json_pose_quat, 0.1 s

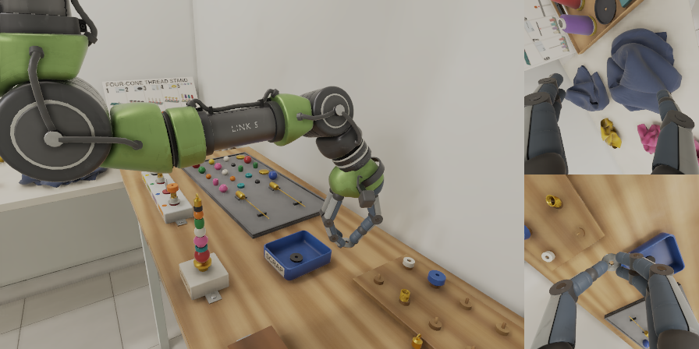R 354 -487 83, -1 1 -100, -44 90 2, 10, tips 0 -14 145, 12 14 146, -12 13 146. L 520 466 149, 49 27 -83, -80 -25 -55, 126, tips 0 75 145, 12 -74 147, -12 -74 147. Base. Camera -157 -542 419, 84 37 -40, 41 -91 1
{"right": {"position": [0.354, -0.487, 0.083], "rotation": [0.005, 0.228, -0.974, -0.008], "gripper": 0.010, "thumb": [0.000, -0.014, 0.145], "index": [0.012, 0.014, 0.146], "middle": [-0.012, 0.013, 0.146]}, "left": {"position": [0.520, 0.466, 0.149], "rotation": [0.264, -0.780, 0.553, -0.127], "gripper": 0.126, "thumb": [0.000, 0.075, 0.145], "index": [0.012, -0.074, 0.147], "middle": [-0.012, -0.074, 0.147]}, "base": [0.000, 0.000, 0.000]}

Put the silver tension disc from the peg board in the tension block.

{"right": {"position": [0.365, -0.423, 0.088], "rotation": [0.003, 0.262, -0.965, -0.011], "gripper": 0.000, "thumb": [0.000, 0.001, 0.139], "index": [0.012, 0.002, 0.141], "middle": [-0.012, 0.001, 0.141]}}
